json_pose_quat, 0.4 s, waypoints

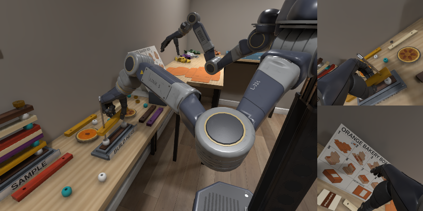R 569 -386 254, 9 -4 -99, 99 -7 10, 96, tips 15 -12 123, 21 106 124, 4 106 125, -13 107 122, -28 104 102. L 583 243 102, 0 -7 -100, -100 0 0, 21, tips 15 -28 125, 24 -64 126, 6 -64 126, -10 -41 66, -21 -39 59. Base. Camera 258 695 412, 30 -84 -44, -94 -34 2
{"right": {"position": [0.569, -0.386, 0.254], "rotation": [0.046, 0.731, 0.680, 0.021], "gripper": 0.096, "thumb": [0.015, -0.012, 0.123], "index": [0.021, 0.106, 0.124], "middle": [0.004, 0.106, 0.125], "ring": [-0.013, 0.107, 0.122], "little": [-0.028, 0.104, 0.102]}, "left": {"position": [0.583, 0.243, 0.102], "rotation": [0.025, 0.707, -0.706, 0.026], "gripper": 0.021, "thumb": [0.015, -0.028, 0.125], "index": [0.024, -0.064, 0.126], "middle": [0.006, -0.064, 0.126], "ring": [-0.010, -0.041, 0.066], "little": [-0.021, -0.039, 0.059]}, "base": [0.000, 0.000, 0.000]}

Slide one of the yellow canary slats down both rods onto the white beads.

{"left": {"position": [0.583, 0.243, 0.101], "rotation": [0.024, 0.707, -0.706, 0.024], "gripper": 0.003, "thumb": [0.019, -0.062, 0.110], "index": [0.022, -0.049, 0.120], "middle": [0.005, -0.049, 0.118], "ring": [-0.010, -0.041, 0.063], "little": [-0.021, -0.039, 0.057]}}
